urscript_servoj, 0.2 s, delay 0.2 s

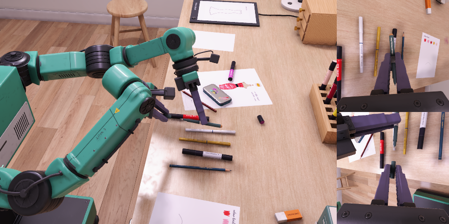R joints 87 11 -50 64 -106 87 56, 544 83 116, 32 49 -81, -6 -84 -54, 11. L joints 86 19 -36 38 -113 89 27, 651 99 96, 37 -45 -81, 15 -83 53, 9. Torso joints 466. Camera 652 -604 743, -10 74 -66, 99 13 -1
servoj([1.5109, 0.1871, -0.8731, 1.1243, -1.8584, 1.5244, 0.9787]) # right
rq_move(220) # right
servoj([1.5054, 0.3246, -0.6286, 0.6684, -1.9801, 1.5498, 0.4654]) # left
rq_move(226) # left
set_torso([0.466])

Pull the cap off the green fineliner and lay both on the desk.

servoj([1.5340, 0.1992, -0.9165, 1.1541, -1.8882, 1.5538, 0.9119]) # right
rq_move(255) # right
servoj([1.5199, 0.3703, -0.6743, 0.7053, -2.0155, 1.5746, 0.3907]) # left
rq_move(255) # left
